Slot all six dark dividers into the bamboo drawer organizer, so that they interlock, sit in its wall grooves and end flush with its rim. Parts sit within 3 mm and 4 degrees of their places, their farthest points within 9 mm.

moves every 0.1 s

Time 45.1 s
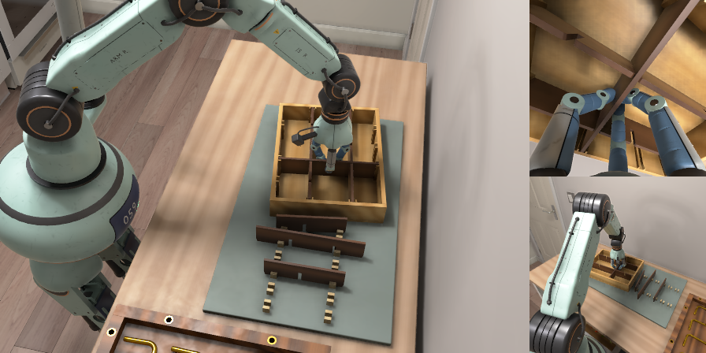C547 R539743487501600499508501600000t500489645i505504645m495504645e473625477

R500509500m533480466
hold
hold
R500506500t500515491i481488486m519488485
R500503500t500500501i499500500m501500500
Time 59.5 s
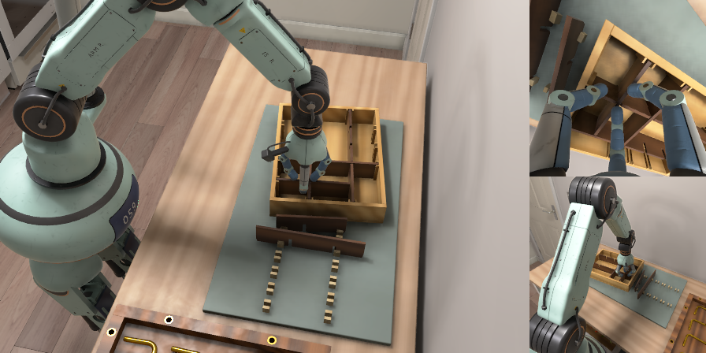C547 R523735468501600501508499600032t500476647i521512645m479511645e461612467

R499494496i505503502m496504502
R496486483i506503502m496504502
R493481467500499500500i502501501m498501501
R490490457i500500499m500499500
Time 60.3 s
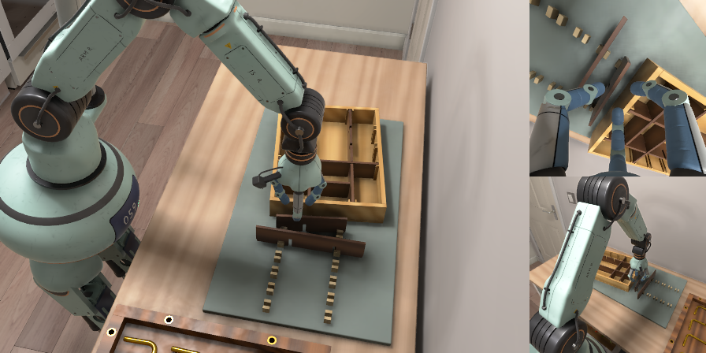C547 R519734447501600500506500600040t500472647i524514647m476514647e457610458

hold
R500500500
hold
R500501500t500505500i496498500m504497500
R500504500
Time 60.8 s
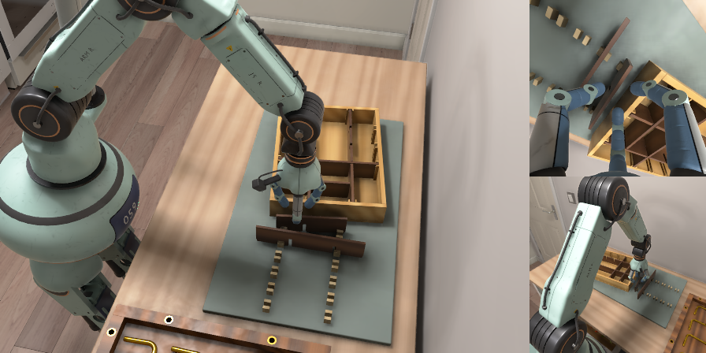C547 R519735447501600500506500600038t500473647i524514647m477514647e458610458

R500508500t500505500i496498500m504497500
R500513500t500505500i496498500m504498500
R500516500t500505500i496498500m504498500
R500515500t500505500i496497500m505498500
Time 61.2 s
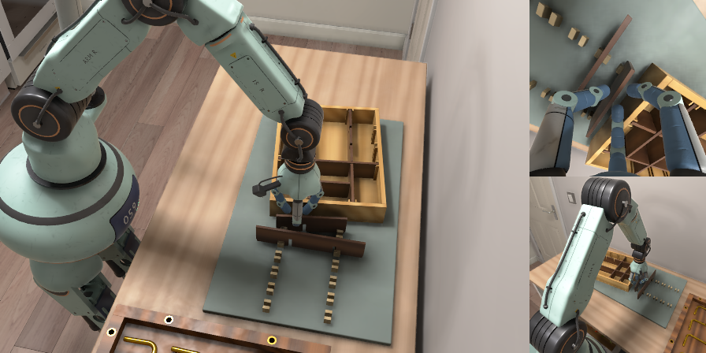C547 R519740447500600500506500600026t500480647i519511647m482510647e461613457

R500510500t500505500i496497500m505498500
R500506500t500505500i496497500m505497500
Rt500505500i495498500m504497500
R500500500t500505500i495498500m505497500
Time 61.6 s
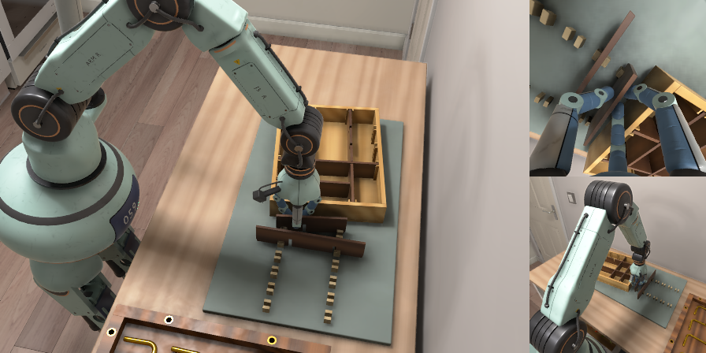C547 R519743447501600500506500600014t500486647i514508647m487507647e462615457

Rt500505500i495498500m505497500
Rt500500499i495497500m503498500
Ri495497499m500500499
Ri494496499
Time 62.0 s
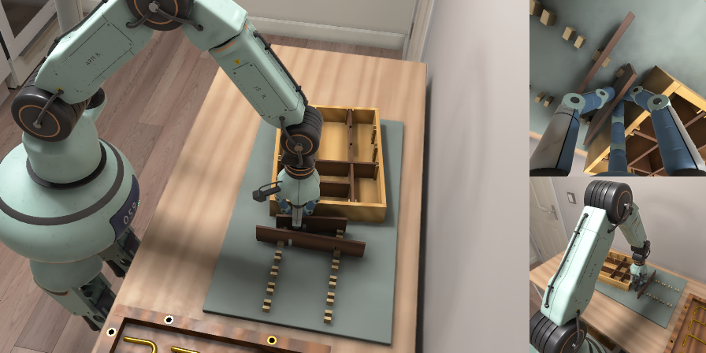C547 R519743447501600500506500600009t500486647i510506648m489506648e462614457

Ri494496499m500500499
Ri498498499m501499500
Rt500513494i484490489m516491491
R500499500t500524486i472483475m529483478
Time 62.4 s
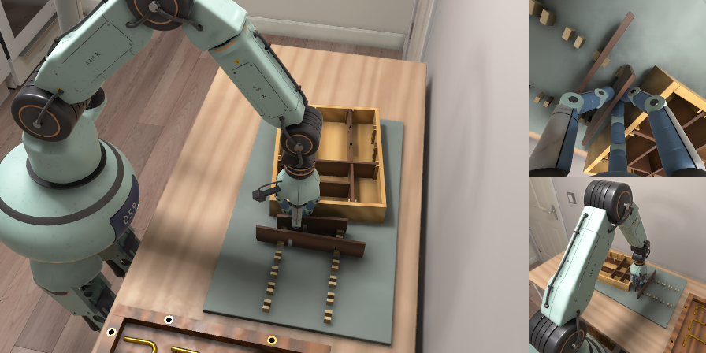C547 R519743447501600500506500600004t500487646i507505647m492505646e462614457

R500492500t500531478i465479463m534480467
R500483500500501500500i466479465m531481469
R502470502500506500500m531481468
R504460505500512501500t500529480
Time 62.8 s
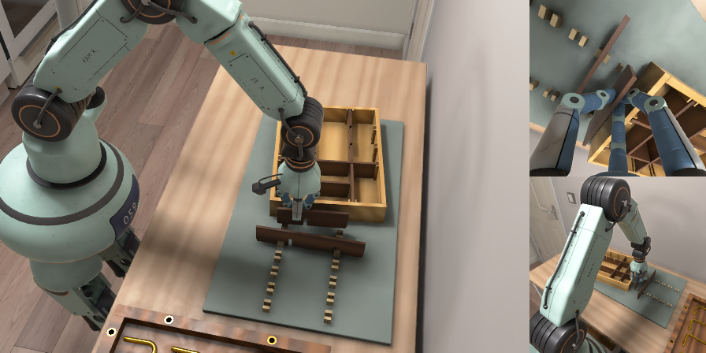C547 R519735447501600500510500600000t500489645i505504645m495504644e459611458

R506465510500522501500
R510476513500532500500
R513486516500536500500
R515490519500537500500
